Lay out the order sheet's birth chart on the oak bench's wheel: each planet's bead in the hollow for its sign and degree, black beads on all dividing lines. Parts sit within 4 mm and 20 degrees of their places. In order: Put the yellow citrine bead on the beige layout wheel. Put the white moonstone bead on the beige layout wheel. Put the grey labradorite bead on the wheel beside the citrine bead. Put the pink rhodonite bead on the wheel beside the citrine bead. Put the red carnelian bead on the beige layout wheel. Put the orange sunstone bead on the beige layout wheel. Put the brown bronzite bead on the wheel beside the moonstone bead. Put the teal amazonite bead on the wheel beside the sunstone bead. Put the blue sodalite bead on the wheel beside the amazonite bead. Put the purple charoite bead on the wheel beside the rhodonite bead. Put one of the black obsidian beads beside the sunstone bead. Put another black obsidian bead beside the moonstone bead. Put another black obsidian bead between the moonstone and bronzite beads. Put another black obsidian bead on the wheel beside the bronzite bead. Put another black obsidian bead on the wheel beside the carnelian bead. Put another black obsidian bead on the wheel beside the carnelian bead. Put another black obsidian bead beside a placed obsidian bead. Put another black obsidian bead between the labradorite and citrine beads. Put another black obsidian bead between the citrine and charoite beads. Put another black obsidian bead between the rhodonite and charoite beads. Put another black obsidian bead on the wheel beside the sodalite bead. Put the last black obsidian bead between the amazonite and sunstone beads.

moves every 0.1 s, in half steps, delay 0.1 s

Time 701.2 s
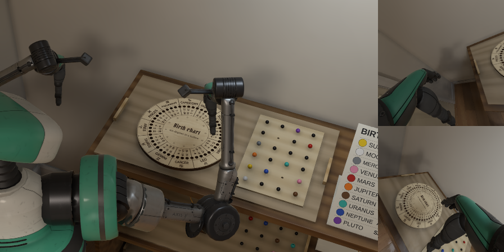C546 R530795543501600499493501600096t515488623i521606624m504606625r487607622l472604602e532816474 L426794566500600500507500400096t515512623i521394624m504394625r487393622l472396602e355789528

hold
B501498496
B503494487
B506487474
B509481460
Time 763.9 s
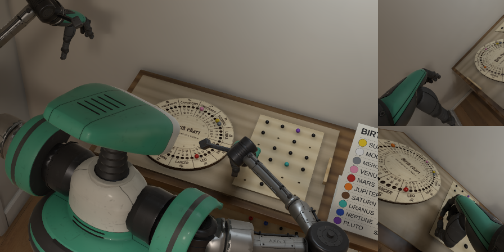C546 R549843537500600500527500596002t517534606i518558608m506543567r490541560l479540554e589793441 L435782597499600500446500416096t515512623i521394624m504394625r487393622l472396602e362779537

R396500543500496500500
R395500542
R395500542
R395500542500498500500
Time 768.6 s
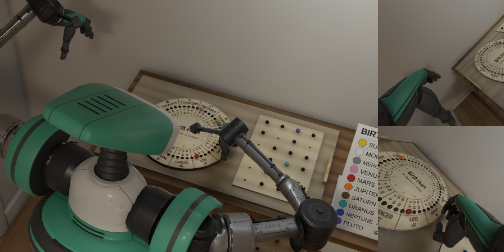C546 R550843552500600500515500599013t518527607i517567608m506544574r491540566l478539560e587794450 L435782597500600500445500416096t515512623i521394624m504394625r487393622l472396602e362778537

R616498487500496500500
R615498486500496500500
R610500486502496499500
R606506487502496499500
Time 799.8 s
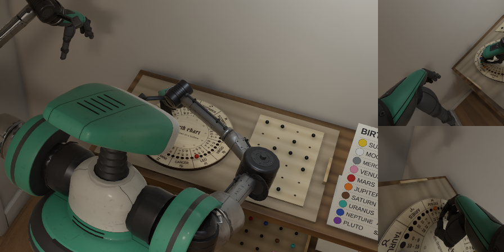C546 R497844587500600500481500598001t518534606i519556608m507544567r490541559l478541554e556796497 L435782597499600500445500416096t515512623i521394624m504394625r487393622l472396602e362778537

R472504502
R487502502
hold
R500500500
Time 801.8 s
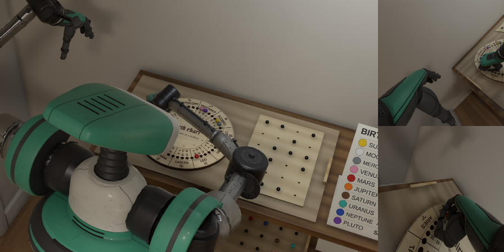C546 R490850588500600500479500598004t518532606i518558608m507544567r490541559l478541554e551799499 L435782597499600500446500416096t515512623i521394624m504394625r487393622l472396602e362778537

Rt500498500m500500506l500499504
Rr500499505l500500502
R499492498m500500504r500500502l500500502
R499484498r500500502
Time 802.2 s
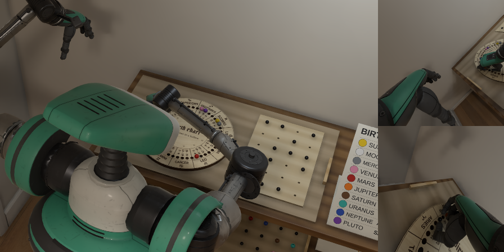C546 R490850588500600500479500598012t518528606i517566608m507544572r490540564l478540557e551799499 L435782597499600500445500416096t515512623i521394624m504394625r487393622l472396602e362778537

R504474499r500500502
R514470500l501500501
R530470501500504500500
R549478500500506500500e528484488
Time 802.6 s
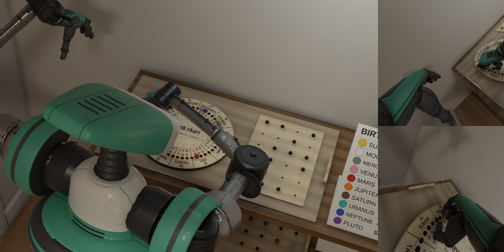C546 R492845588500600500479500598011t518528606i517566608m507543574r490540566l479540558e553797499 L435782597500600500445500416096t515512623i521394624m504394625r487393622l472396602e362778537

R572486501500510500500l500499501
R594494502500512500500
R607498503500512500500
R613500501500512500500
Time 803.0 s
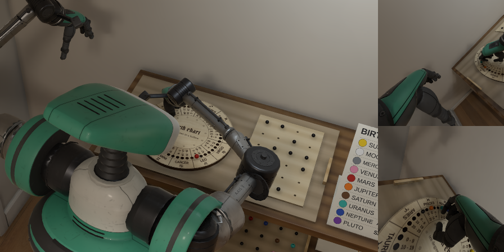C546 R507843589500600500486500599011t518528606i517566608m507543574r490540566l478539559e561796494 L435782597500600500445500416096t515512623i521394624m504394625r487393622l472396602e362779537

R612500502500514500500e539494465
R612498502500514500500
R612496502500514500500
R610500501500514500500
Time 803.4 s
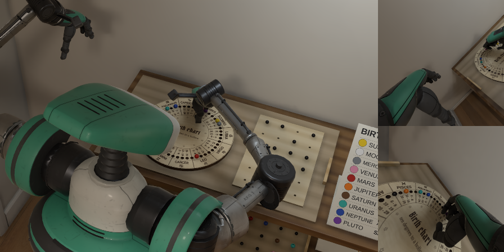C546 R527843589500600500494500600011t518528606i517566608m507543574r490540566l478539560e567795489 L435782597500600500445500416096t515512623i521394624m504394625r487393622l472396602e362778537

R612500502500514500500
R612500502500514500500
R610498504500514500500e516492484
R612498502500514500500e512490486
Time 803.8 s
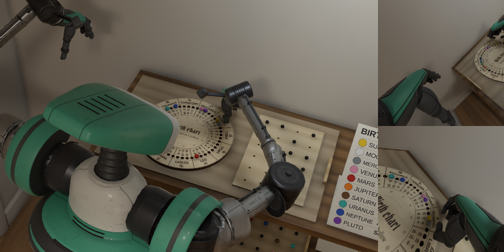C546 R552843590500600500505500600011t518528606i517566608m507543574r490540566l478539560e572795483 L435782597499600500446500416096t515512623i521394624m504394625r487393622l472396602e362778537

R607500503500514500500
R602506502500512500500
R584514502502510499500
R566514503502508499500
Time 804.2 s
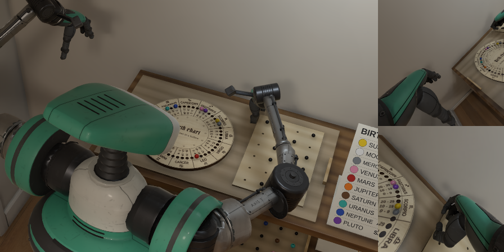C546 R573844590500600500514501599011t518528606i517566608m507543574r490540566l478539560e573795482 L435782597499600500445500416096t515512623i521394624m504394625r487393622l472396602e362778537

R544514501502506499500
R526508502500504500500
R513506501
hold
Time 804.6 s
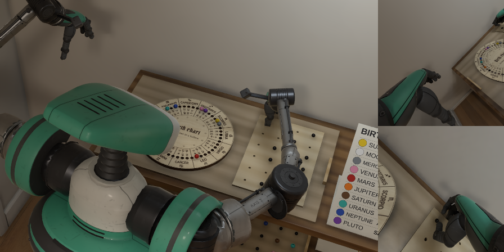C546 R581846591500600500517500598011t518528606i517566608m507543574r490540566l478539560e572796482 L435782597499600500446500416096t515512623i521394624m504394625r487393622l472396602e362778537

R502500499
hold
hold
hold
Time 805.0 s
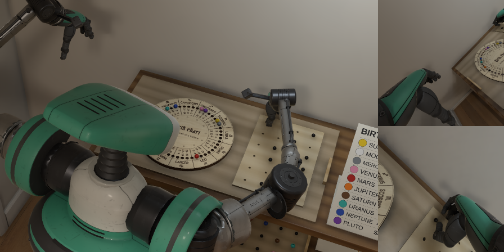C546 R582847591500600500518500598011t518528606i517566608m507543574r490540566l478539560e572796483 L435782597499600500446500416096t515512623i521394624m504394625r487393622l472396602e362778537

R497508500
R494516499
R494524499
R497524500t500503500i500497500
R500518500t500505500i501495500
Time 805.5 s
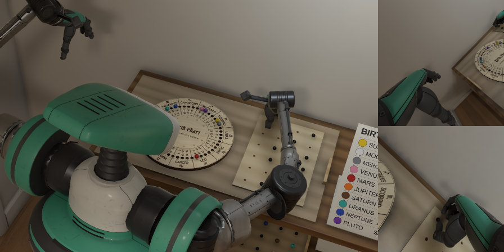C546 R581849591500600500518500598011t518528606i517566608m507543574r490540566l478539560e572797483 L435782597499600500445500416096t515512623i521394624m504394625r487393622l472396602e362778537

R500510500
Ri501495500
Ri500495500
Rt500501500i500495500
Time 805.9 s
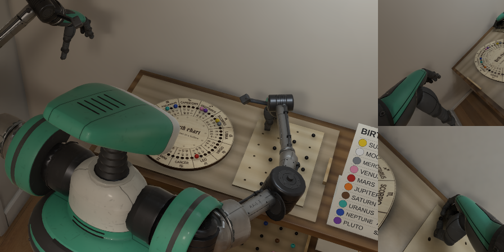C546 R581852591500600500517500598004t518533606i518561608m507543574r490540566l478539560e571798483 L435782597499600500445500416096t515512623i521394624m504394625r487393622l472396602e362778537

Rt499502500i500495500
Rt500503500i500500501
Rt500501500i500499500
Rt500501498i500497498m500500499r500500499l501500499
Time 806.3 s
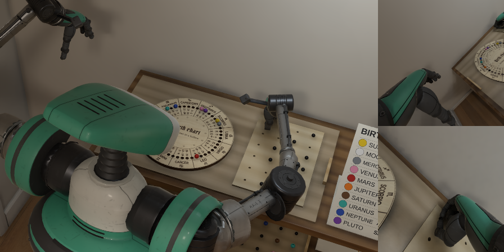C546 R581852591500600500518500598001t517534607i518557608m507543574r490540566l478539560e571798483 L435782597499600500445500416096t515512623i521394624m504394625r487393622l472396602e362778537

Ri501496497m500500497r500500497l501500497
Rt500502499i501495498
R500492500i501497499m500500497r500500497
R500480500m500500497r500500497l500500498
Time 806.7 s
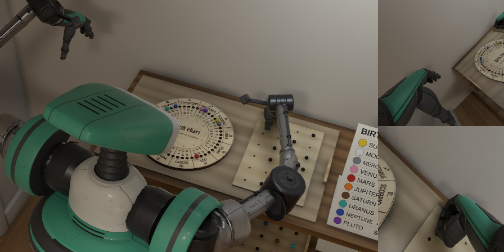C546 R581852591500600500518500598001t517534606i519556607m507544572r490540564l479539557e571798483 L435782597499600500445500416096t515512623i521394624m504394625r487393622l472396602e362778537

R494468499m500500497l500501498
R486460498t501503499m500500497r500501498
R468464493500502500500e513480491
R451472490500504500500i500496498m500501498r500501498l500501499
